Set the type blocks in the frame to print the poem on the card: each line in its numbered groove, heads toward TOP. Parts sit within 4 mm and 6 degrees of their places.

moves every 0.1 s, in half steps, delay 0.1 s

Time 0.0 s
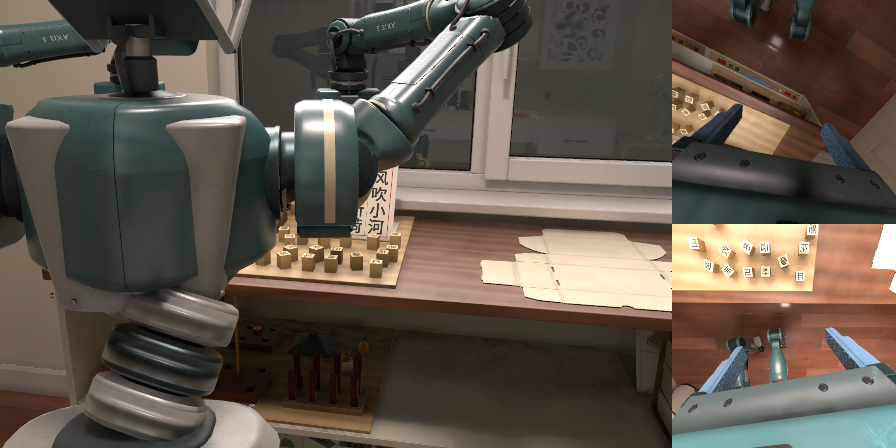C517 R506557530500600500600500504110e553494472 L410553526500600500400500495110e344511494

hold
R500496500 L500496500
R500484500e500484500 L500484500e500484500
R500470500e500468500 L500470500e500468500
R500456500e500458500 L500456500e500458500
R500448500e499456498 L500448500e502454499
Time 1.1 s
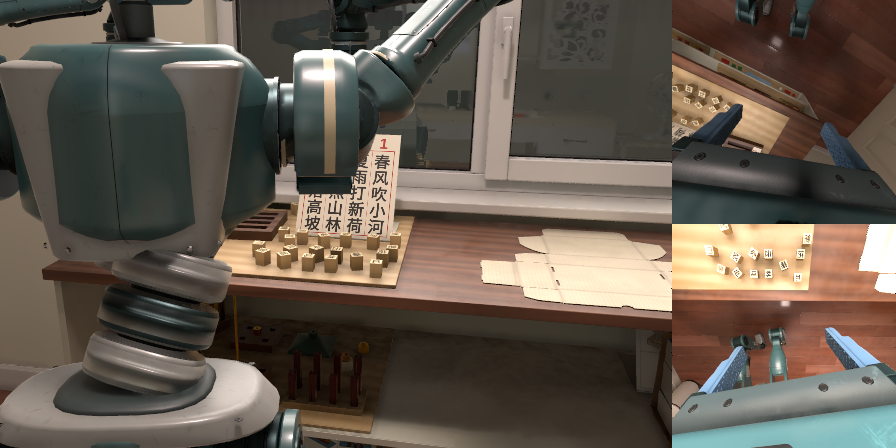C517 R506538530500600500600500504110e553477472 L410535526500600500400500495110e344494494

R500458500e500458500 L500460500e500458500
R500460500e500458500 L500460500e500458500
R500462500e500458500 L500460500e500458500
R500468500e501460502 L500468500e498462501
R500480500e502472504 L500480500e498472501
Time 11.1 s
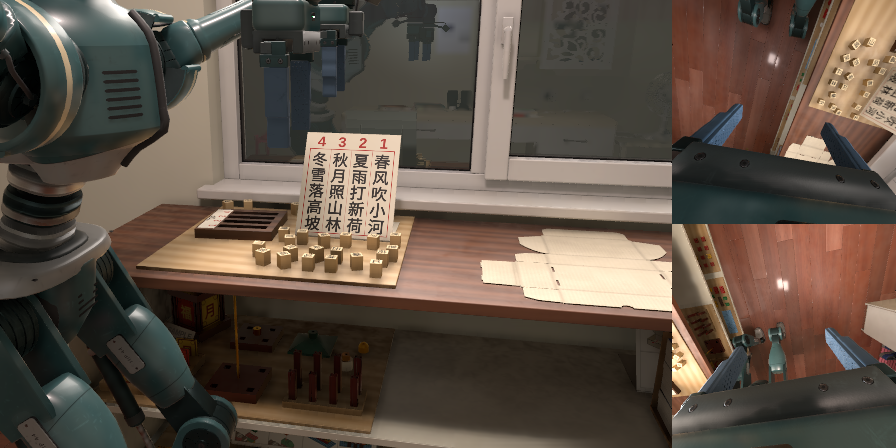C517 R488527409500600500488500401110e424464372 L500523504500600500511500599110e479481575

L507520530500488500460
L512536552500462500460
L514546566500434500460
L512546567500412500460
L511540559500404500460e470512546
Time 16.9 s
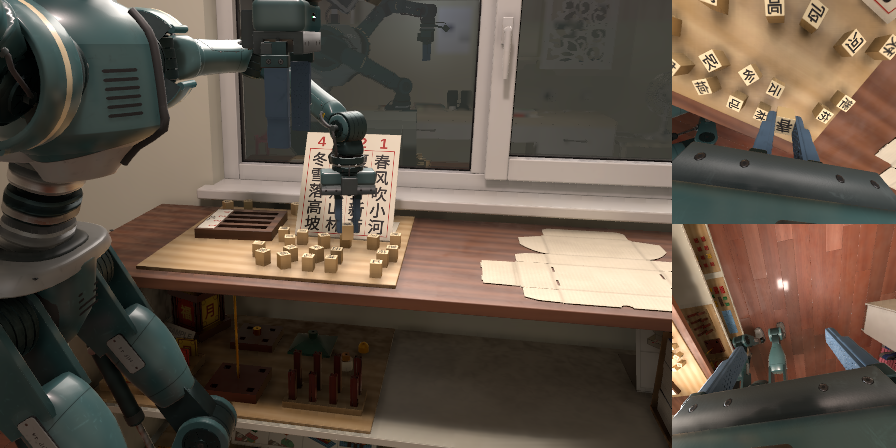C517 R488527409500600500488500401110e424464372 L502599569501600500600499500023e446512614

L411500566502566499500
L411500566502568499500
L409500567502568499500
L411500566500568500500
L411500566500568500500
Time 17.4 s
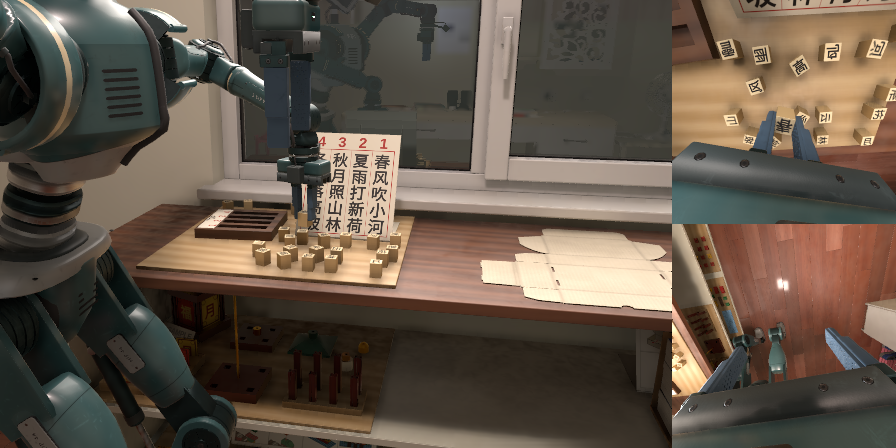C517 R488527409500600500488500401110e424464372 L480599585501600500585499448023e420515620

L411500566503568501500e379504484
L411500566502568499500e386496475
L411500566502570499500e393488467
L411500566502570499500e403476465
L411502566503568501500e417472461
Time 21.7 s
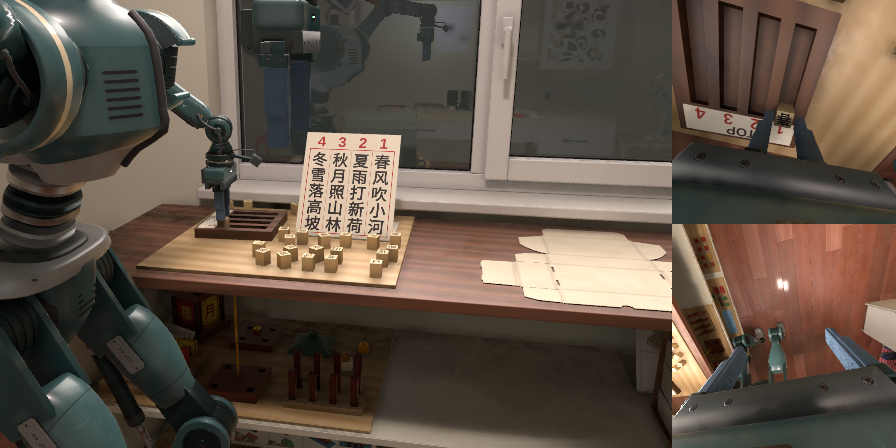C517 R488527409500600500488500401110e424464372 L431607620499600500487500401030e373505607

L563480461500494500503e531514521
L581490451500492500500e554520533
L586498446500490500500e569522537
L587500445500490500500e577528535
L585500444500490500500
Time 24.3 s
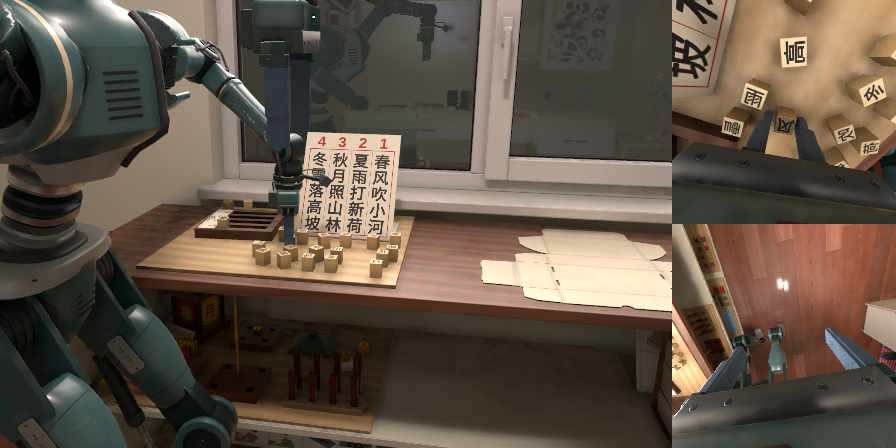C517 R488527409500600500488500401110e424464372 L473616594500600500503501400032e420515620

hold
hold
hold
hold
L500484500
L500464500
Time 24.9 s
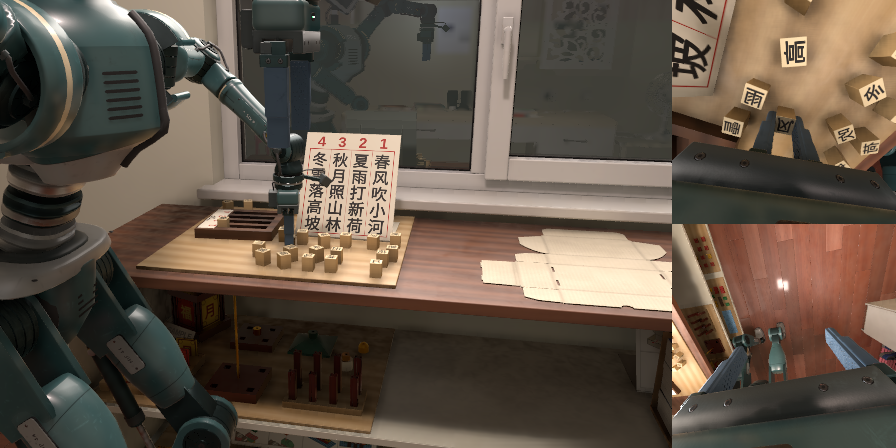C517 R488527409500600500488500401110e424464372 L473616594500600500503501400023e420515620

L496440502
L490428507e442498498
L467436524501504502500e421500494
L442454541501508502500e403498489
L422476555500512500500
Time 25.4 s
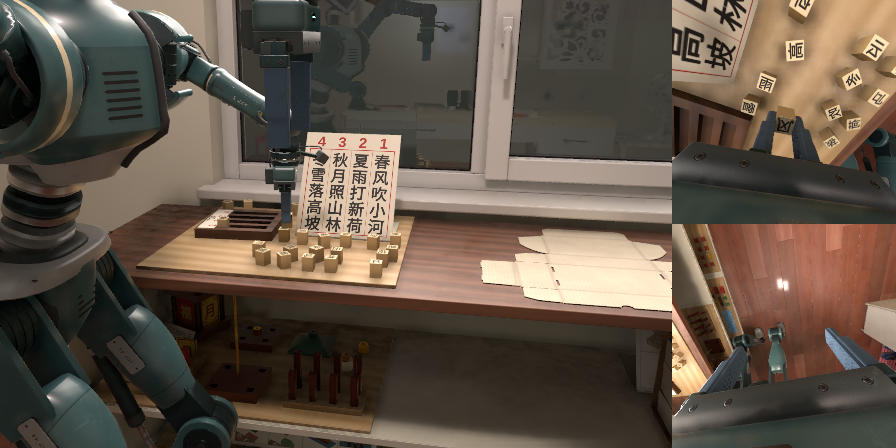C517 R488527409500600500488500401110e424464372 L468600597499600501501501400023e401514619

L413492561500512500500
L412500563500512500500e408484467
L412502563501512502500e416484463
L417508559500510500500e429484464
L427514552500508500500e449488470
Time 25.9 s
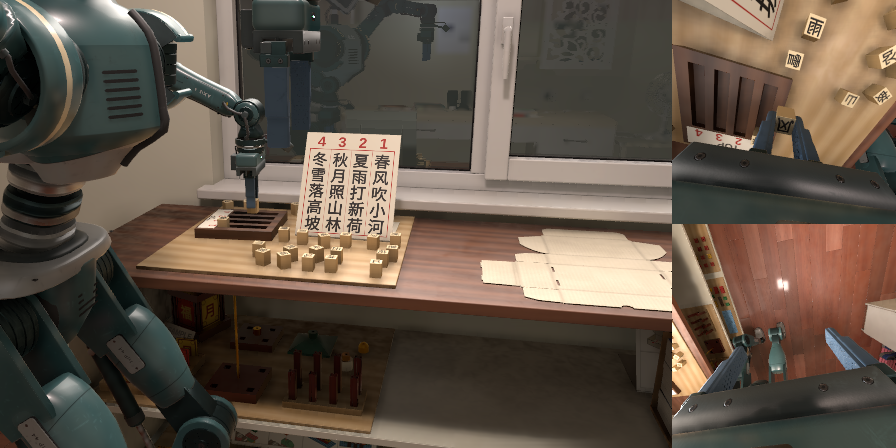C517 R488527409500600500488500401110e424464372 L445599614499600500490500400023e377509610

L452520535
L479522516501502502500
L494514505
hold
L500500500
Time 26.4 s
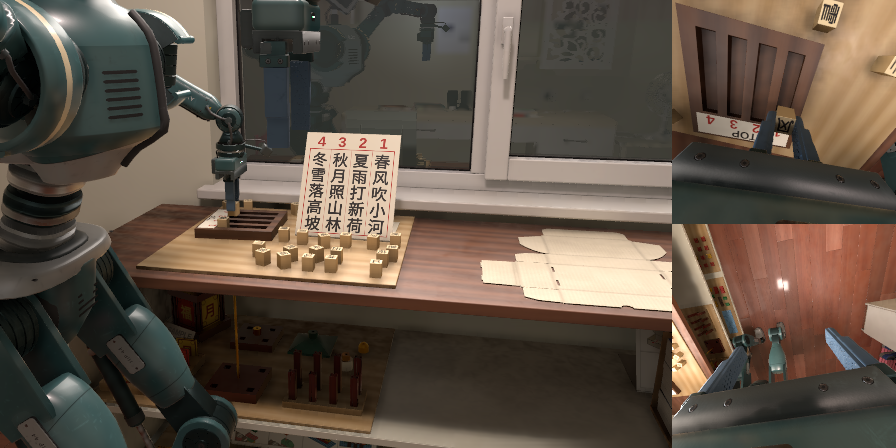C517 R488527409500600500488500401110e424464372 L436603620499600500487500401023e374508608

hold
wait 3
L500508500
L500518500499500498500
L498524501
L500524500
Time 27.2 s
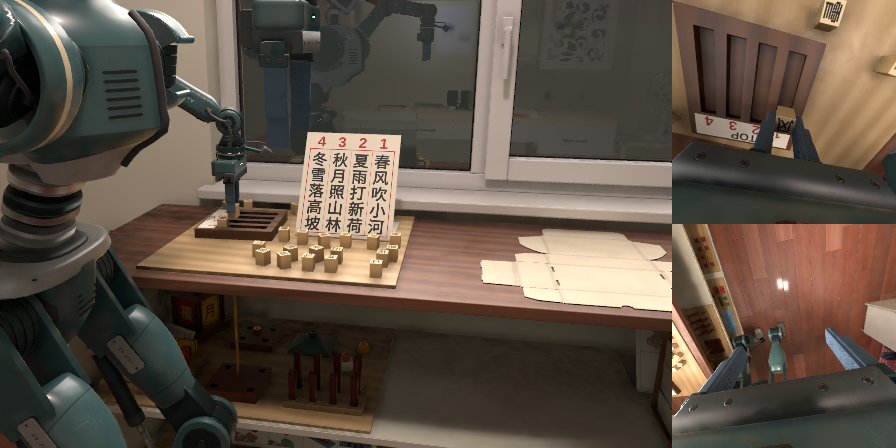C517 R488527409500600500488500401110e424464372 L436606620499600500487500401023e375509609

L499522498
L500520500
L498518501
L498518501e501510502
L498516501
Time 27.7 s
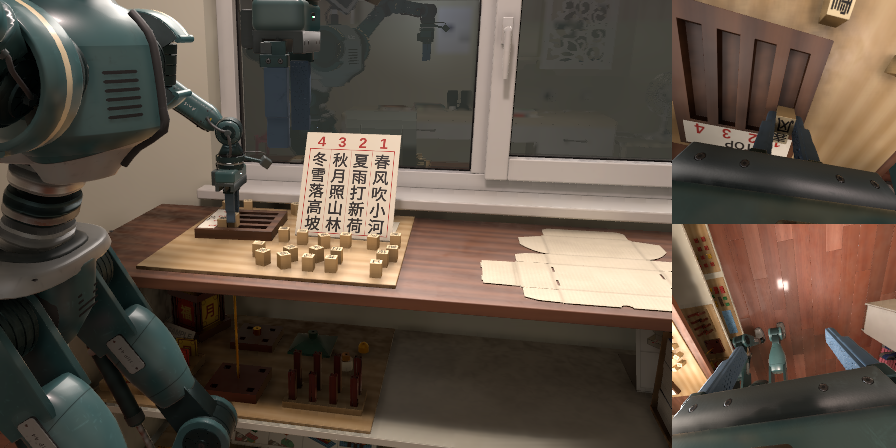C517 R488527409500600500488500401110e424464372 L436611620499600500487500401023e377510610

L498514501
hold
hold
L500502500500500500510
L500502500500500500507
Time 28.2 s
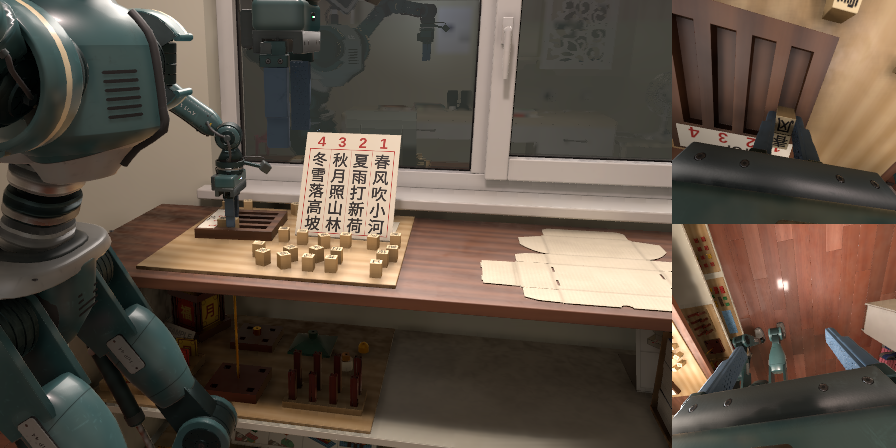C517 R488527409500600500488500401110e424464372 L436613620499600500487500401023e378512610

hold
hold
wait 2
L500484500
L501466497
L505456491500502500500
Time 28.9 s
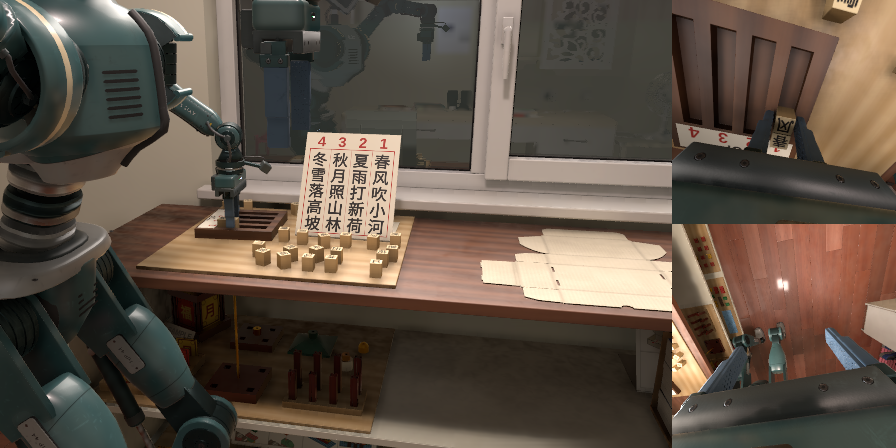C517 R488527409500600500488500401110e424464372 L436611620499600500487500401030e376510610

L517456479500506500500e491488495
L539468454500518500500e512496508
L559482432500530500503e538506522
L569492419501540502500e563510533
L572496415500544500500e584512535
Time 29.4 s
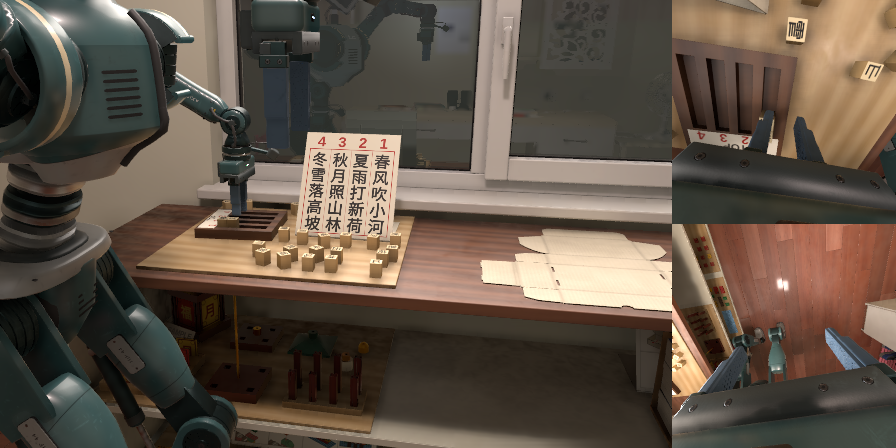C517 R488527409500600500488500401110e424464372 L445603609500600501471500404033e383510613

L573500413498546501500e593516535
L573502413498544501500
L573502414498544501500
L572504417499544498500
L565514425499536498500
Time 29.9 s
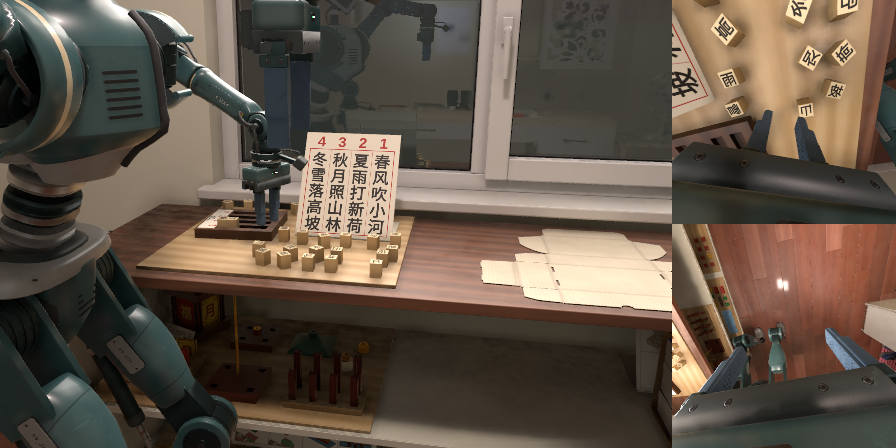C517 R488527409500600500488500401110e424464372 L465603586499600500435500424033e412514620

L553524437498526501500
L531526462498514501500
L512522484
L501512497
L500504500
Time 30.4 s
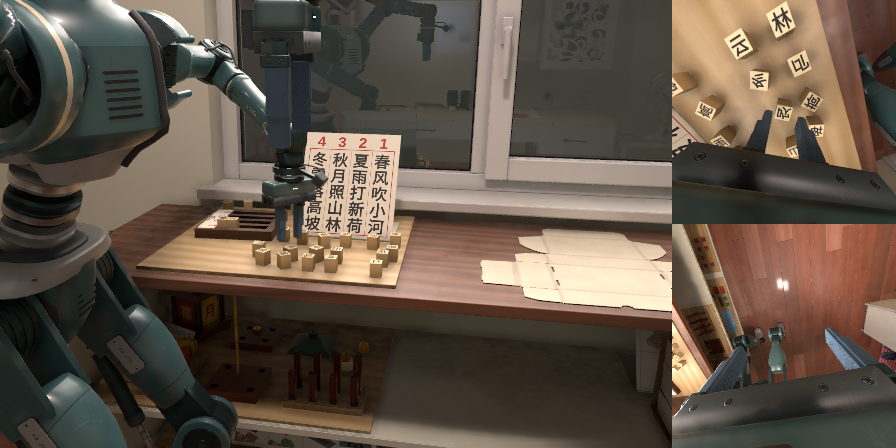C517 R488527409500600500488500401110e424464372 L475608575499600500423499436033e428516619

hold
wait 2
L501510502
L503520501
L503528501
L500530500
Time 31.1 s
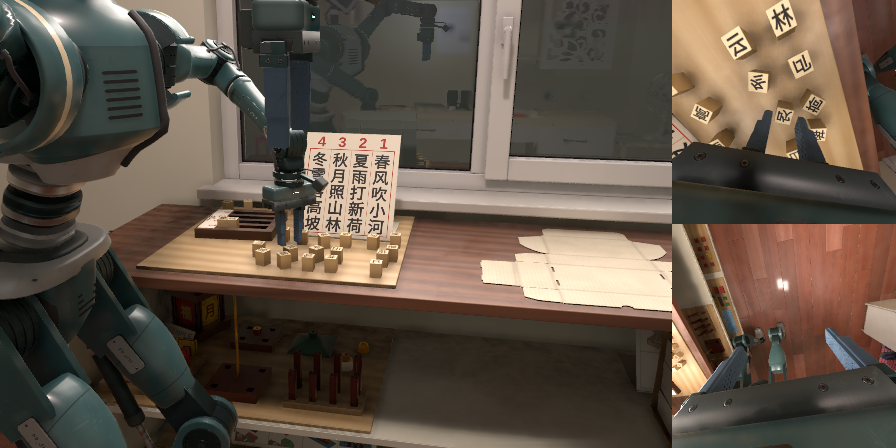C517 R488527409500600500488500401110e424464372 L475611575499600500423499436033e431516619

L500526500
L500516500
L500508500
hold
hold
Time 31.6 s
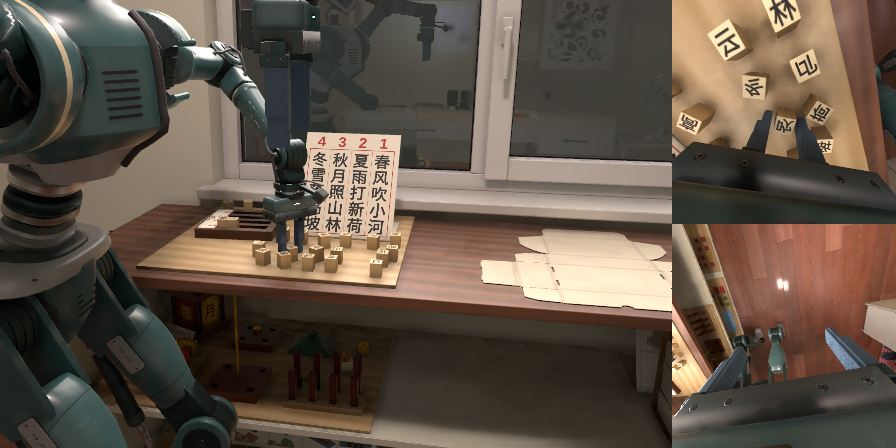C517 R488527409500600500488500401110e424464372 L475616575499600500423499436033e433517618

L500500500500500500467
hold
hold
hold
hold
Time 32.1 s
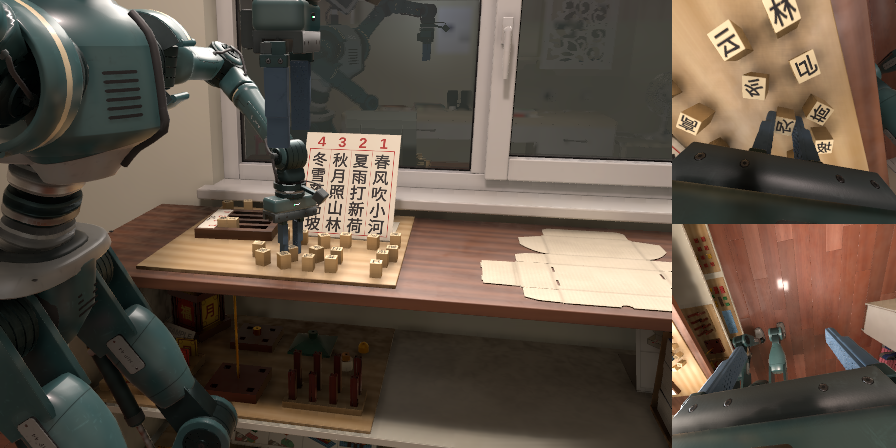C517 R488527409500600500488500401110e424464372 L475616575499600500423500436023e433517618

hold
L500484500
L498464501
L499442503
L493430510500498500500
L479436531500486500500
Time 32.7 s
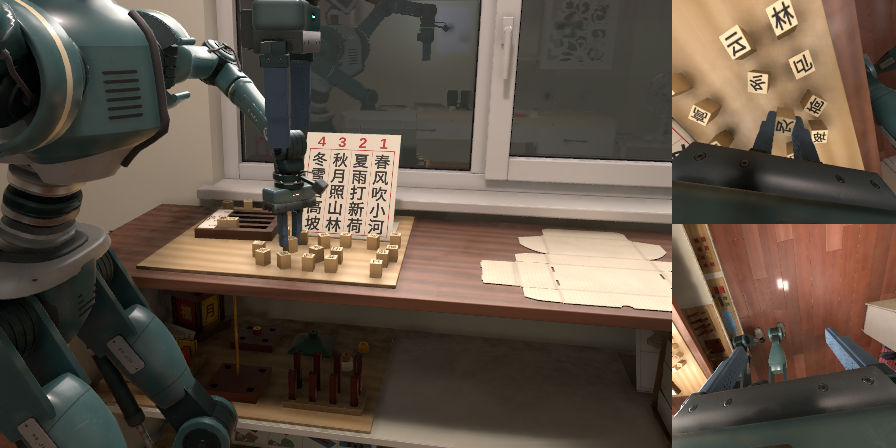C517 R488527409500600500488500401110e424464372 L475609575499600500423499436023e428516619

L459454556502474499500e396494503
L446476575501464502500e385498497
L439490584501456502500e385498488
L438498587501454502500e393492482
L436502588503454501500e403492475
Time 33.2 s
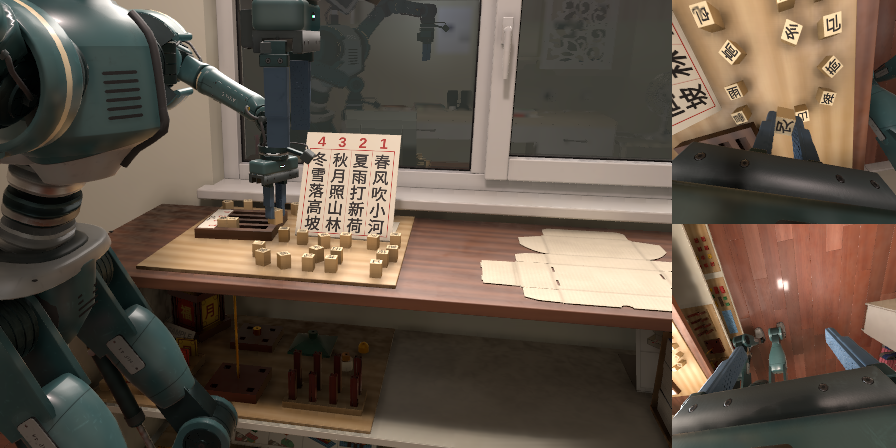C517 R488527409500600500488500401110e424464372 L464599590499600500442499418023e402514619

L437502590503454501500e413494473
L438502587500456500500
L442508581500462500500
L450514570502470499500
L468520547503482501500
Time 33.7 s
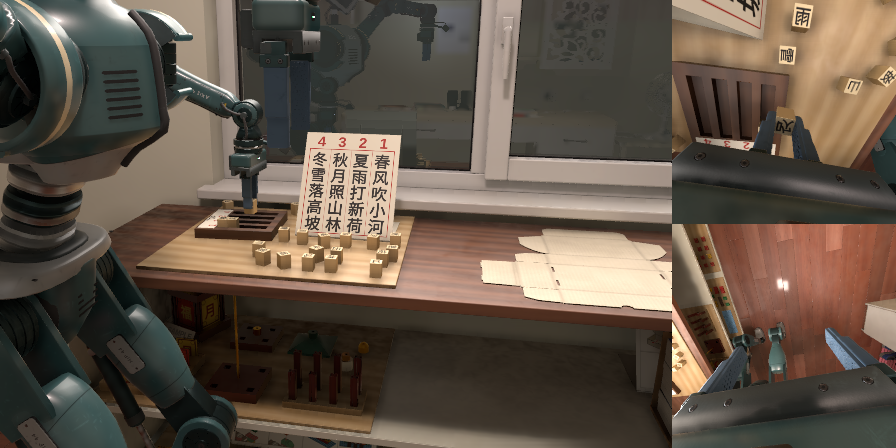C517 R488527409500600500488500401110e424464372 L446600615499600500482500402023e378511611

L486522522e496508500
L496514506
L500504500
hold
hold
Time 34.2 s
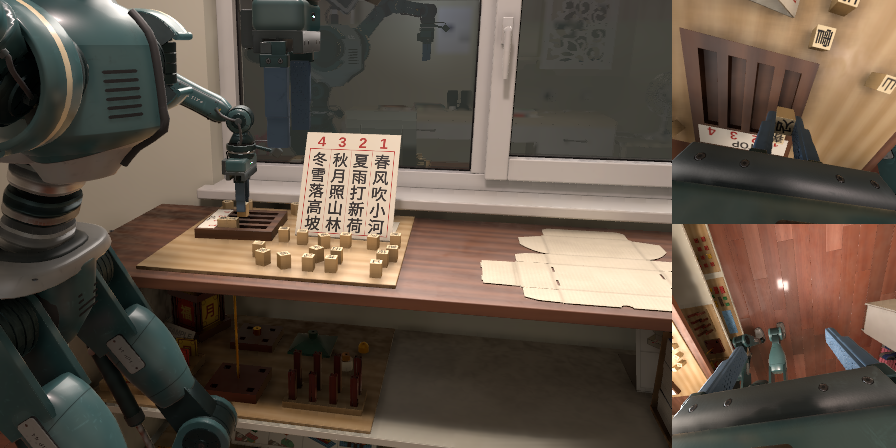C517 R488527409500600500488500401110e424464372 L443603619498600501487501401023e378512611

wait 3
L500506500499500498500
L500514500497500497500
L500522500
L500524500
L500522500
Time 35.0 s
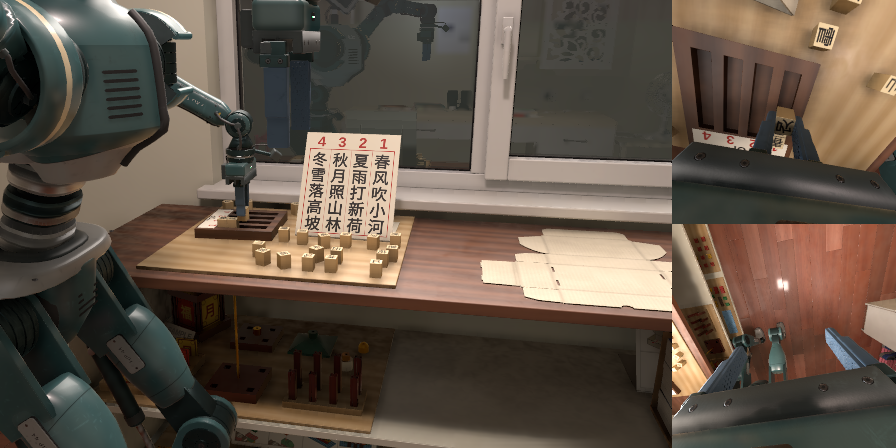C517 R488527409500600500488500401110e424464372 L443607619500600499487499401023e379513611

L500522500
L500520500
L497518499
L497514499
L498512501e500508500
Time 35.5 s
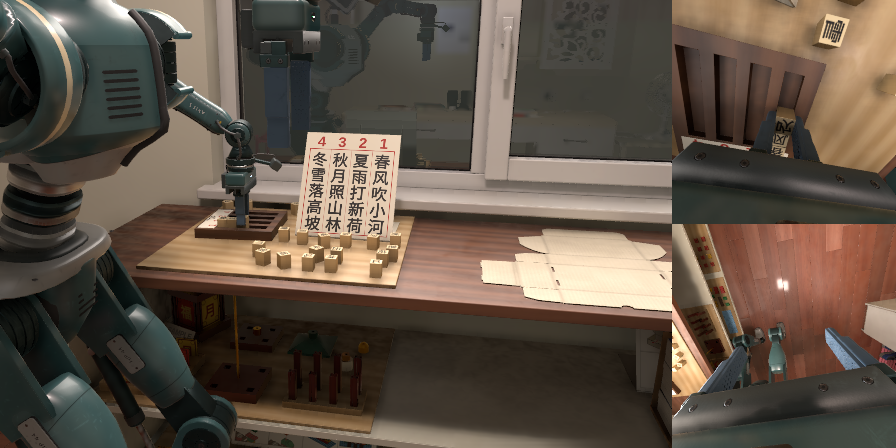C517 R488527409500600500488500401110e424464372 L442612619500600499487499401023e381514612

L500508500
hold
hold
hold
L500500500500500500510
L500500500500500500507
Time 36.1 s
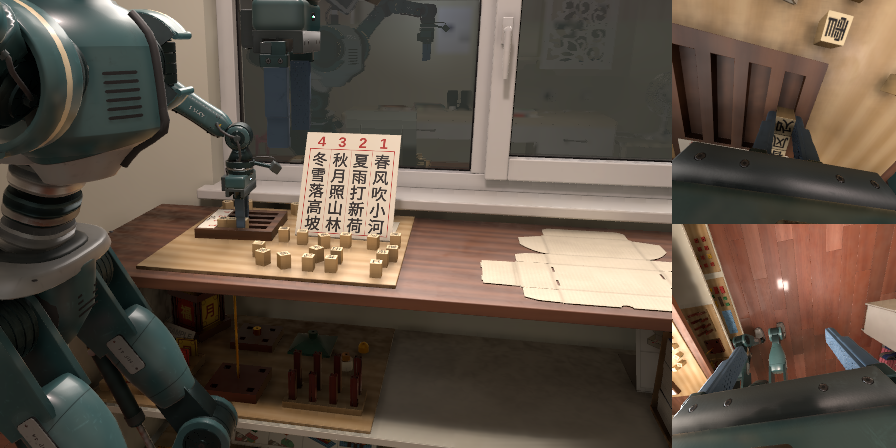C517 R488527409500600500488500401110e424464372 L442613619500600500487500401023e381515612

hold
hold
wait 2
L500486500
L498470501
L499458507500498500500
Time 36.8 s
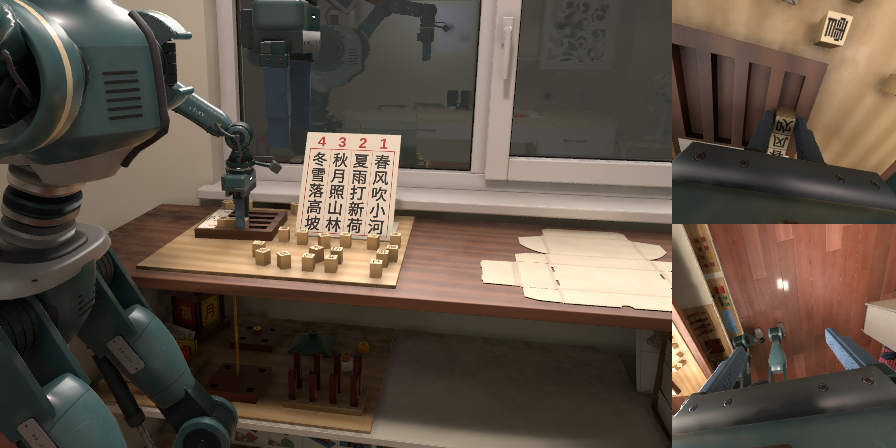C517 R488527409500600500488500401110e424464372 L442612619500600500487500401030e381515612

L498454516500492500500
L498464545503468501500e486498493
L494478570506440499503e493512494
L495490586508420499500e500514500
L495496588510412498500e509512505
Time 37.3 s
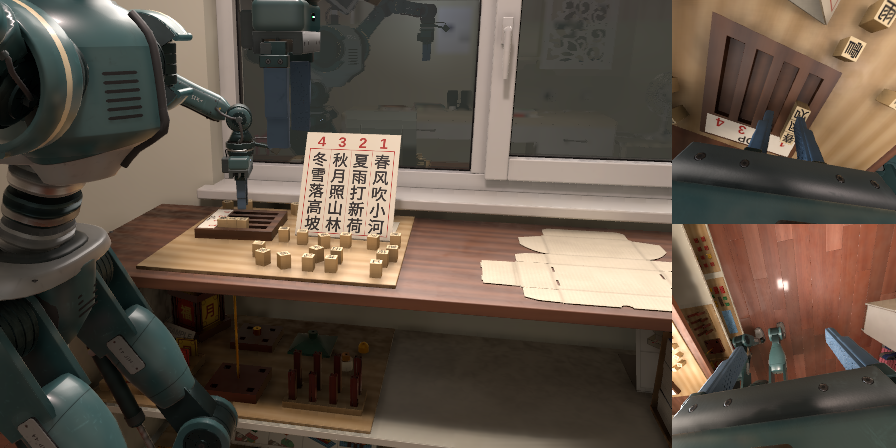C517 R488527409500600500488500401110e424464372 L441603628500600502510502401032e377513610

L495500588509410496500e514516507
L495500588509410496500e517518508
L494500588510408493500e519514509
L495502588512408492500e525514511
L495500588511408491500e527516512
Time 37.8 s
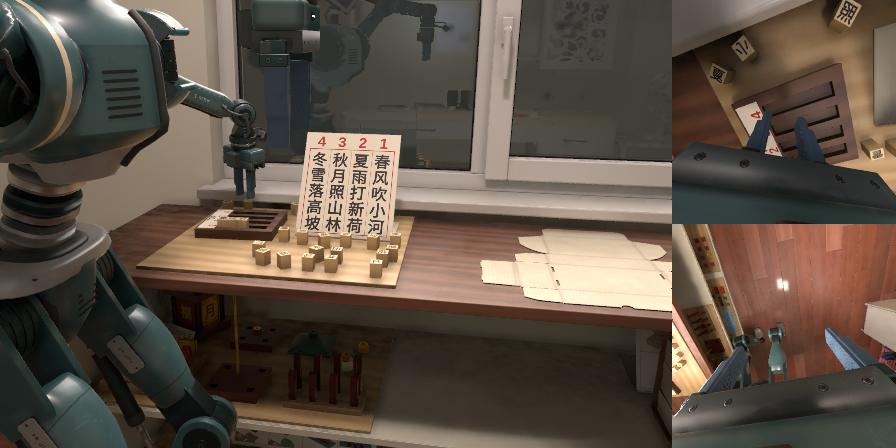C517 R488527409500600500488500401110e424464372 L440602651499600509580507441033e381517612

L495500588511412491500e532516512
L493502582509428491500e534514513
L495504572507450492500e537512514
L497508547505472496500
L499508522
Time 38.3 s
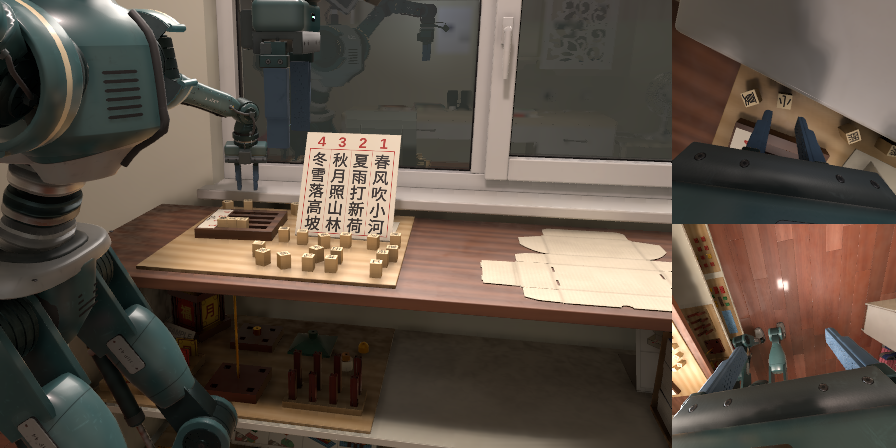C517 R488527409500600500488500401110e424464372 L438603674497599517599501510033e391522616

L499506507
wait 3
L500500500
hold
hold
L499508498
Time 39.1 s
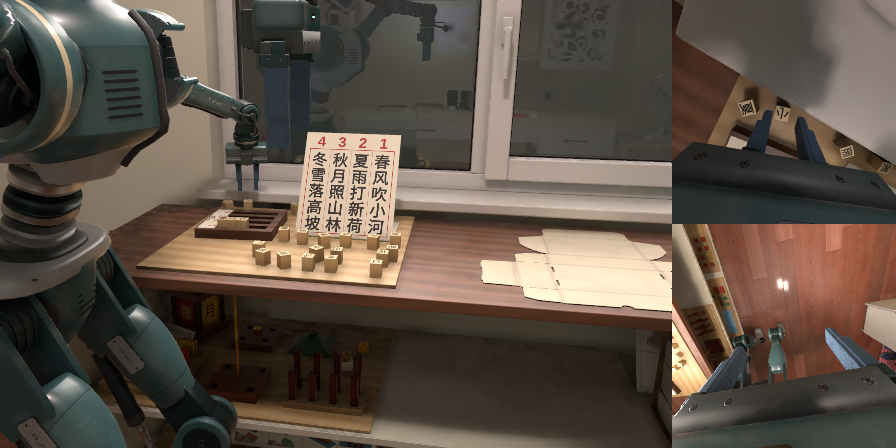C517 R488527409500600500488500401110e424464372 L438604676497598518599501512033e391522616

L497516499
L496522500
L498524501
L500524500
L500524500
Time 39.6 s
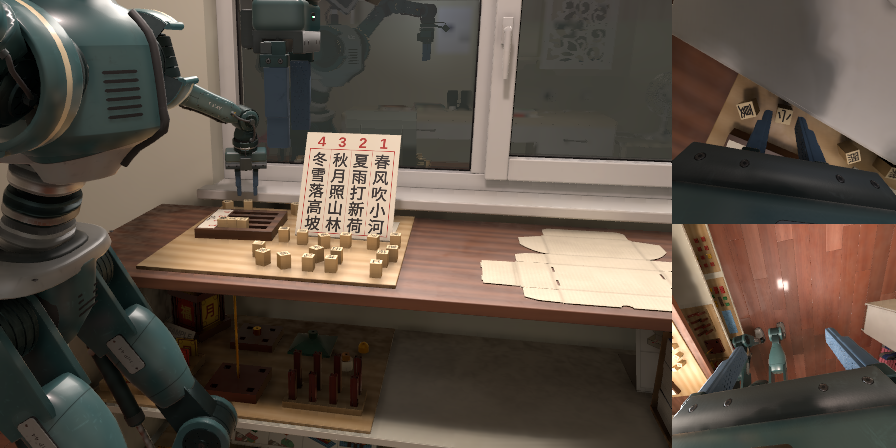C517 R488527409500600500488500401110e424464372 L437609676497598518599501512033e393523616

L499524498
L500522500
L500520500e506514499
L500516500
L500510500
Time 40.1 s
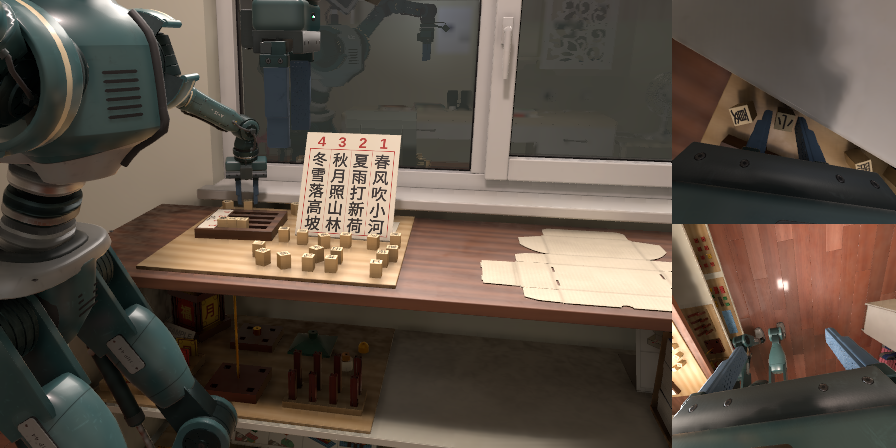C517 R488527409500600500488500401110e424464372 L437615676497598518599501512033e395526616

L500504500
hold
L500500500500500500467
hold
hold
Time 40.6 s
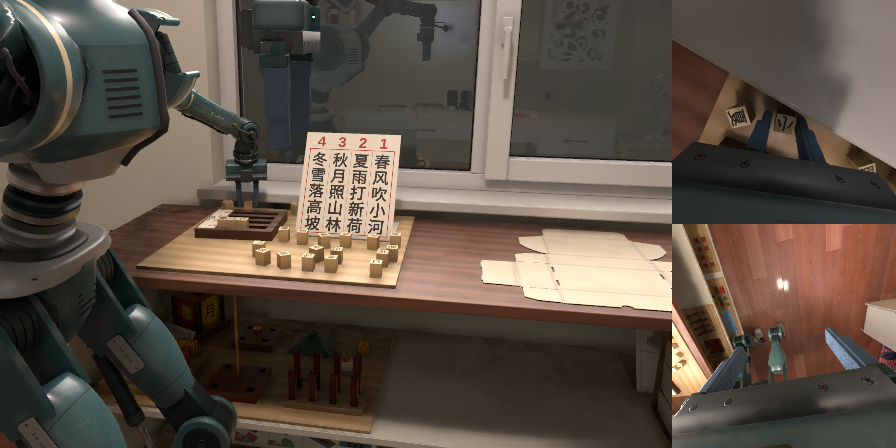C517 R488527409500600500488500401110e424464372 L437616676497598518599501512026e395526616

hold
hold
hold
L500486500
L500468500
L499444498
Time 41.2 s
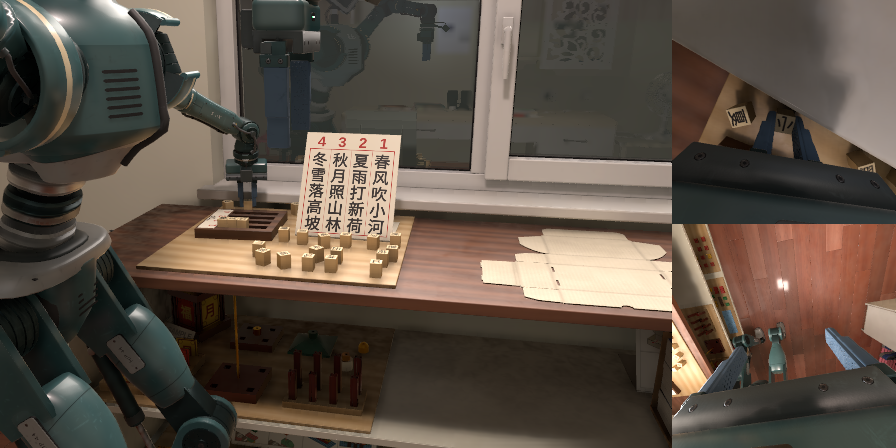C517 R488527409500600500488500401110e424464372 L437614676497598518599501511023e394525616

L500430491500506500500
L506436469500526500500e455478487
L511452442500550500500e445486481
L516474423500572500500e444488477
L520488412500586500500e451484478
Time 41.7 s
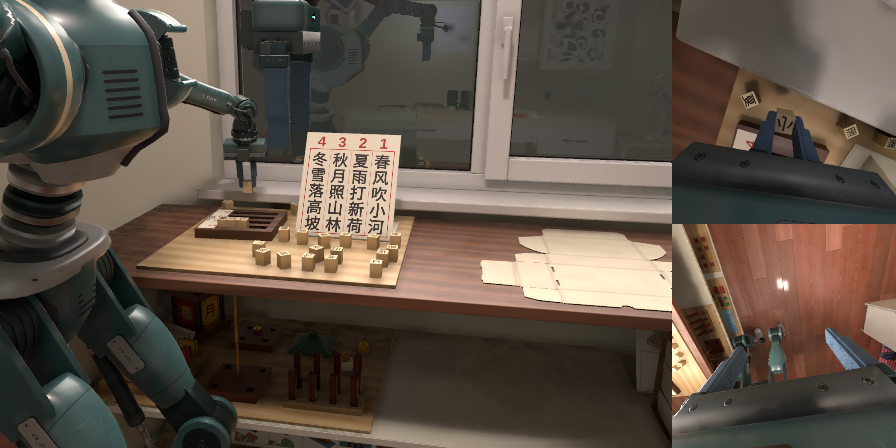C517 R488527409500600500488500401110e424464372 L439600669500598518600501493023e385520614

L519498406498592501500e458488479
L520500403498594501500e465490481
L520500403498594501500e470490483
L518502404498594501500e479490487
L518504404498592501500e488492492
